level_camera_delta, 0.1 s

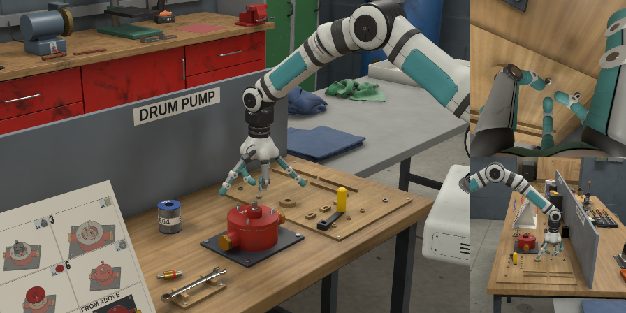R 61 731 1716, 0 100 0, -26 0 97, 23, tips 0 -20 133, 111 -36 130, 11 16 132, -11 16 132, -112 -37 130. Base. Camera 1613, 0 35 94, 100 1 0

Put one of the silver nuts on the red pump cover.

R500523500500500500501t500500500i501500499m500501500r500501500l499500500 B500500500
